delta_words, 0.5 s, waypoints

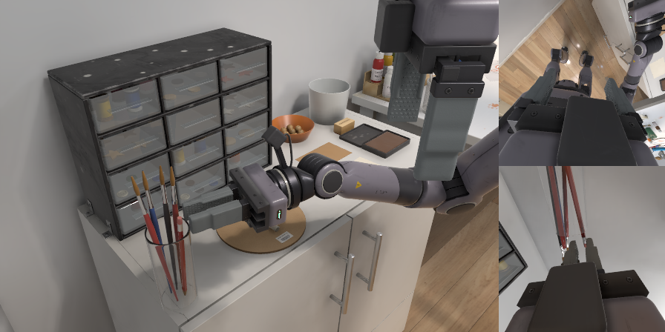R -88 370 457, -90 1 -44, 43 9 -90, 18. L 144 181 332, 0 100 0, 7 0 100, 94. Camera 544, -2 54 84, 100 3 0

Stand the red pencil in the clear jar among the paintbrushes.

R right 52 up 15 away 24 tipaway 0
